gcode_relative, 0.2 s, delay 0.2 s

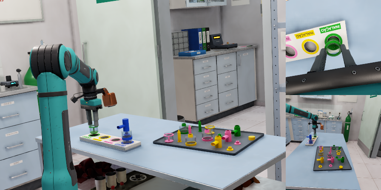R 548 351 81, 0 0 -100, 8 100 0, 38. Camera -708 -1081 530, 74 65 -17, 65 -76 -8

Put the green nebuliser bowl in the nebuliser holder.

G91 G1 X-0.2 Y0.4 Z-9.1 A-0.1 B0.1 C6.6 S33.7
